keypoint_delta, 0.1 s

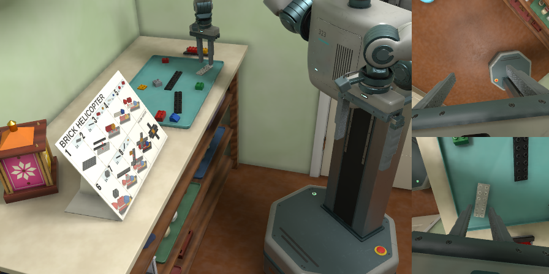R -42 909 1804, 0 100 0, -84 0 55, 42. L 332 651 809, 0 100 0, -51 0 86, 128. Base. Camera 1757, -3 60 80, 100 5 0

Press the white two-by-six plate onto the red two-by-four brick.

R500506500501500499501500499 L500500500500500500500500500 B500500500
